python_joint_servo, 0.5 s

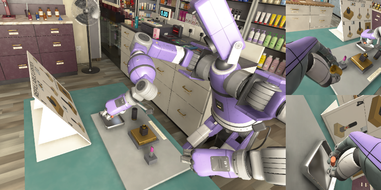R joints 141 23 -114 103 57 -92 69, 578 -137 47, 0 -58 -81, 100 1 0, 6, tips 14 36 123, 24 56 124, 6 58 125, -10 43 56. L joints 137 85 -97 107 134 -56 7, 466 246 143, -24 -66 -71, -94 33 0, 12, tips 15 -33 124, 23 -62 125, 6 -58 124, -10 -43 56. Torso joints 325. Base. Camera 802 490 566, -44 -73 -52, -88 47 8
right.servo_j([2.457, 0.405, -1.998, 1.798, 1.003, -1.610, 1.199])
right.gripper.move(0.006)
right.move_thumb(0.014, 0.036, 0.123)
right.move_index(0.024, 0.056, 0.124)
right.move_middle(0.006, 0.058, 0.125)
right.move_ring(-0.010, 0.043, 0.056)
left.servo_j([2.392, 1.478, -1.696, 1.862, 2.331, -0.971, 0.128])
left.gripper.move(0.012)
left.move_thumb(0.015, -0.033, 0.124)
left.move_index(0.023, -0.062, 0.125)
left.move_middle(0.006, -0.058, 0.124)
left.move_ring(-0.010, -0.043, 0.056)
torso.move(0.325)
base.move(0.000, 0.000, 0.000)

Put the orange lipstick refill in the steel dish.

right.servo_j([2.432, 0.403, -2.007, 1.797, 0.979, -1.602, 1.215])
right.gripper.move(0.000)
right.move_thumb(0.015, 0.043, 0.121)
right.move_index(0.023, 0.053, 0.123)
right.move_middle(0.006, 0.054, 0.123)
left.gripper.move(0.000)
left.move_thumb(0.017, -0.052, 0.117)
left.move_index(0.021, -0.050, 0.121)
left.move_middle(0.006, -0.050, 0.120)
left.move_ring(-0.010, -0.042, 0.056)
